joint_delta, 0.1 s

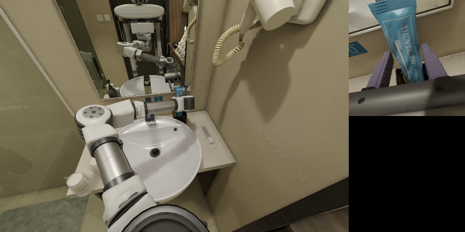R joints -34 99 101 106 148 65 89, 904 -150 197, 87 -2 -49, -2 -100 0, 46. Torso joints 651. Base. Camera 253 -13 650, 74 -12 -67, -16 -99 0

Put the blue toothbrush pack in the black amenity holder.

R504487514494515496493497 B500500500
